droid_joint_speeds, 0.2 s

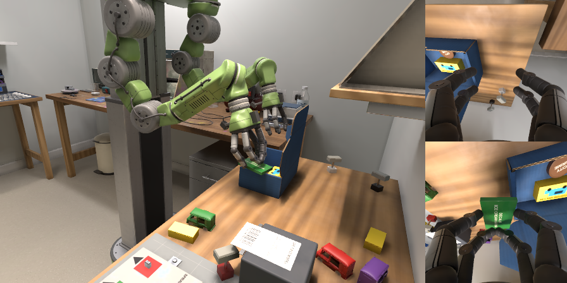R joints -15 -19 42 102 123 127 67, 494 -139 905, 43 -10 -90, 21 98 -1, 50, tips 18 -29 147, 18 37 146, -18 4 146, -18 -8 146. L joints 5 -33 55 101 144 127 43, 454 189 907, 37 -13 -92, 3 99 -13, 66, tips 18 41 147, 18 -41 147, -18 -41 147, -18 41 147. Torso joints 697. Base. Camera 731 -765 1199, -49 80 -34, 85 53 3

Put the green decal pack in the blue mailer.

[-0.43, 0.15, -0.12, -0.08, 0.08, -0.13, 0.14, 0.73, 0.000, 0.010, 0.000, 0.000, -0.017, 0.000, 0.000, -0.016, -0.005, 0.000, 0.011, -0.005, 0.00, 0.00, 0.00, 0.01, 0.00, 0.00, 0.00, 0.48, 0.000, 0.000, 0.000, 0.000, 0.000, 0.000, 0.000, 0.000, 0.000, 0.000, 0.000, 0.000, 0.000, 0.000, 0.000, 0.00]
